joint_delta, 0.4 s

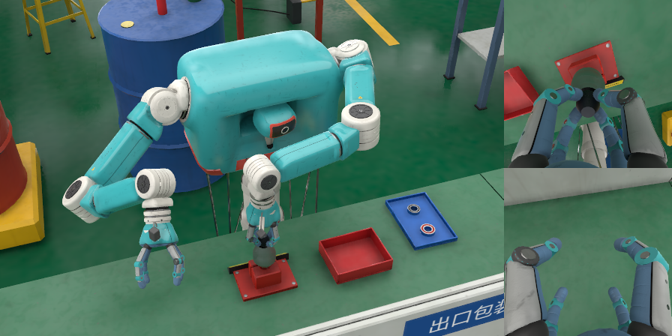R joints 28 56 -6 124 -141 99 2, 495 -405 229, 65 -18 -74, -68 -57 -46, 89, tips 0 -51 123, 51 0 123, 0 51 123, -51 0 123. L joints 96 0 -75 65 -89 87 15, 399 -129 163, 0 0 -100, 39 -92 0, 23, tips 0 18 122, 18 0 122, 0 -18 122, -18 0 122. Torso joints 501. Base. Camera 1435 -474 1304, -73 23 -64, 32 95 -4

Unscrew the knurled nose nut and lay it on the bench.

R500500500501500500500501t500500500i500500500m500500500r500500500 L506501495499508497993485t500478487i468500478m501533478r531500479 B500500500
